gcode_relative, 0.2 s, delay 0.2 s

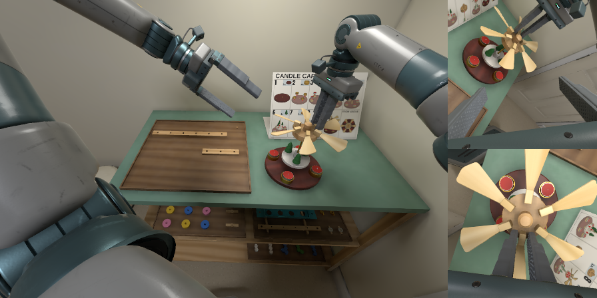R 699 138 215, 0 0 -100, 60 80 0, 18. L 496 310 316, 38 -73 -57, -14 -66 74, 128. Base. Head 40 43. Camera 119 56 567, 56 47 -68, 64 -77 0

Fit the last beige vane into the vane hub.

T1 G91 G1 X-17.7 Y-32.3 Z20.3 A1.0 B-0.9 C-0.8 S52.3
T2 G91 G1 X0.0 Y-0.4 Z0.1
